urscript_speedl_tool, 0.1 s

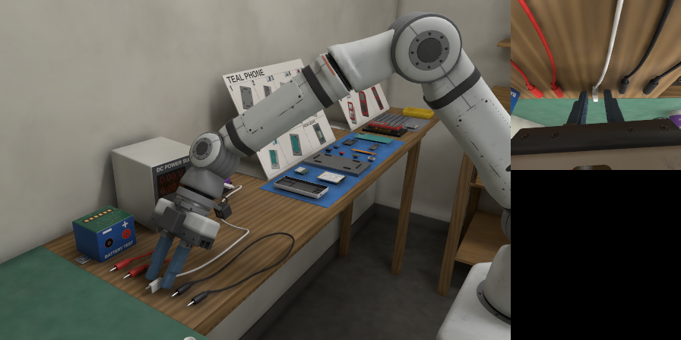R -158 434 595, -40 80 -46, 82 8 -57, 25. Camera 454, 0 37 93, 100 0 0

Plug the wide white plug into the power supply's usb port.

speedl(in_tool([-0.041, 0.048, -0.051, 0.74, 0.01, -0.55]), a=5)
rq_move(216)
